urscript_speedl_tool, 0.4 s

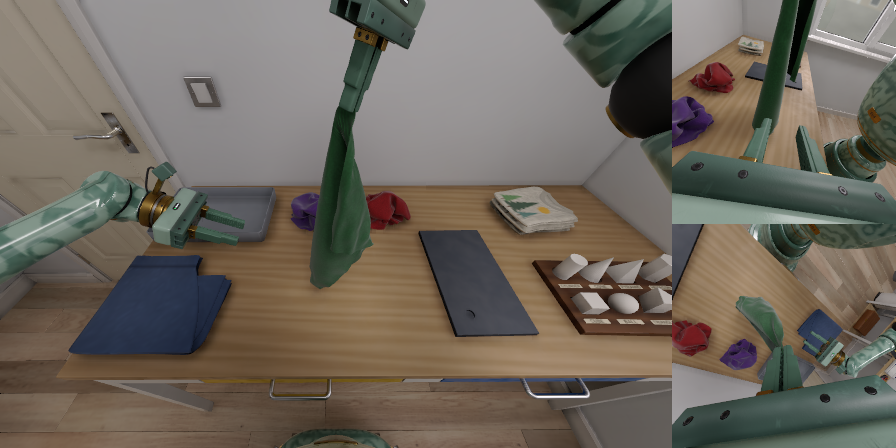R 20 108 335, -31 94 -12, -61 -29 -74, 2. L -205 349 317, 91 42 -1, 0 -1 -100, 35. Base. Head 0 46. Camera 598, 0 72 70, 100 0 0

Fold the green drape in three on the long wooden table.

speedl(in_tool([0.000, -0.003, 0.000, 0.01, -0.02, -0.01]), a=5) # right
rq_move(255) # right
speedl(in_tool([0.000, 0.000, 0.000, 0.00, 0.00, 0.00]), a=5) # left
rq_move(173) # left
set_base([0.000, 0.000, 0.000])
set_head([0.00, 0.00])
